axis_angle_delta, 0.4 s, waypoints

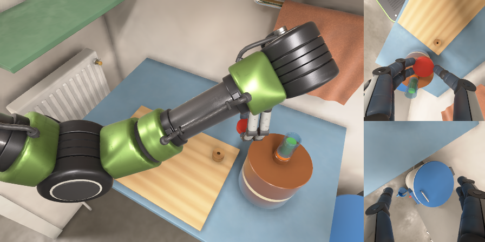R 667 -324 97, 42 25 -87, 91 -13 40, 126, tips 0 -75 146, 12 74 147, -12 74 147. L 599 36 283, -1 0 -100, 60 80 -1, 35, tips 0 26 145, 12 -26 146, -12 -26 146. Camera 294 -114 696, 38 48 -79, 77 -64 -2

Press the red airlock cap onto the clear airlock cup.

right position: 0.0 0.0 0.0; thumb: 0.0 0.0 0.0; index: 0.0 0.0 0.0; middle: 0.0 0.0 0.0
left position: 6.0 -7.6 0.7; rotation: -0.11 -0.05 -0.99 2.8; gripper: 2.0; thumb: 0.0 -1.3 -0.4; index: 0.0 1.1 -0.3; middle: 0.0 1.2 -0.3
